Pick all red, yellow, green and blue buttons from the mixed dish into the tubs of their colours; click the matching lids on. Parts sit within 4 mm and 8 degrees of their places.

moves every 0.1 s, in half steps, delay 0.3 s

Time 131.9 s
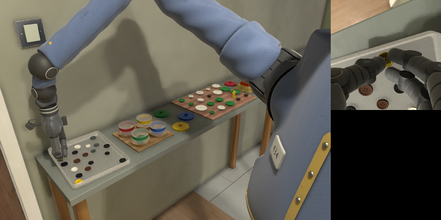C526 R395647461500600500470500595000t500488677i515512678m485509679e480495495

R508450501e519486508
R515440506
R511456504
hold
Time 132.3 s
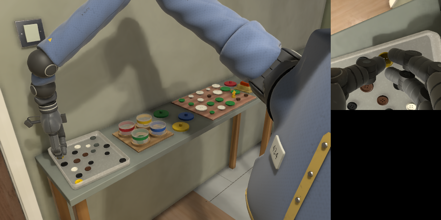C526 R395643461500600500470500595000t500488677i515512678m485509679e481493494

hold
hold
R510478507
R522458519t500507497i500495498m500494497
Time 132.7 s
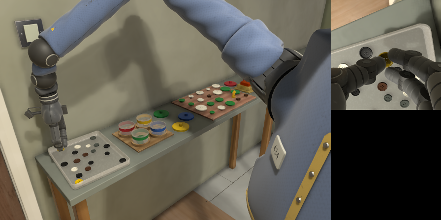C526 R396636462500600500470500595000t500488677i515512678m485509679e485490496

R540454537500502500500m500495497
R556464555t500506497
R567478570499504498500t500506498m500495498
R570488575e571510562
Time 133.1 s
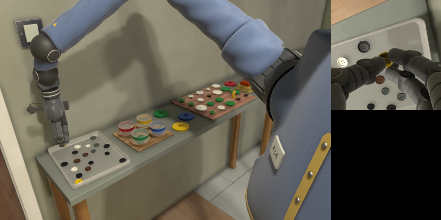C526 R399631465500600500470500595000t500488677i515512678m485509679e488487497

R573494575502504499500i500496499e571516562
R574496577502504499500e572516556
R573498575502504499500
R573498575502504499500
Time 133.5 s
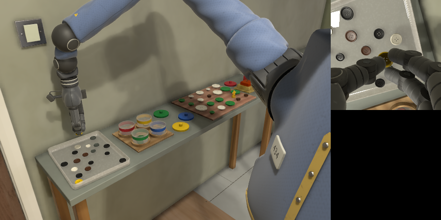C526 R414628482500600500472500596000t500488677i515512678m485509678e507487512

R573496575t500505498m500496498
R573496575502504499500
R574498577
R575498574502504499500
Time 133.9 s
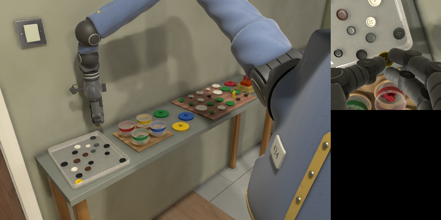C526 R427628496499600500475500597000t500489677i515512678m485509678e520489520

R580498568e570488513
R586498556502504499500e563468498
R596500538e560450483
R598508524502504499500e560464487
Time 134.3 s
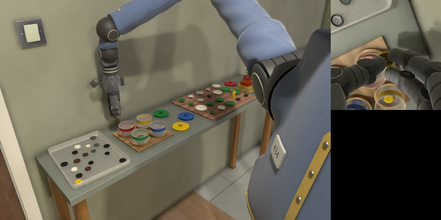C526 R442628512499600499477501597000t500489677i515512678m485509678e539493529

R591518515502504499500
R572526509
R545528504
R523524501
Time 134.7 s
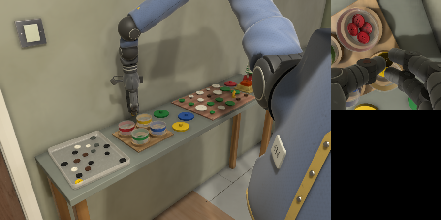C526 R464630521499600500480500598000t500489677i515512678m485509678e557484528

Rt500502498i500498499m500499499
R503500498502502499500t500497499i500502499m500504499
Rt500493500i500504500m500508500
Ri500505500m500509501
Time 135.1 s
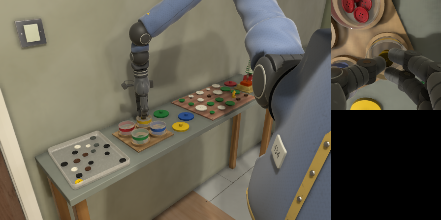C526 R470636522500600500481500598000t500489677i515512678m485509678e560485529

Rm500506501
hold
hold
hold
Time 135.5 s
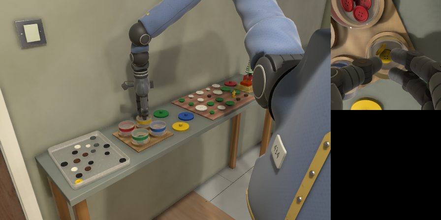C526 R470635522500600500481500598011t500483677i515516678m485516678e560485529

R496484491t500494500i500506500m500506500
R489474478500502500500t500492500i500507500m500507500
R477470455500510500500
R465476436498518501500
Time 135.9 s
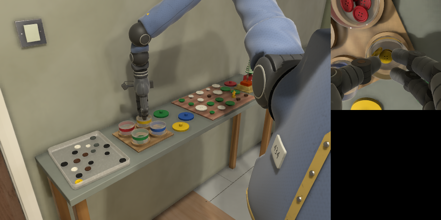C526 R470635521500600500481500598015t500481677i515518678m485518678e560485529

R453484420498522501500
R448490409500524500500i500501500m500501500
R444494405500524500500
R444496405500522500500
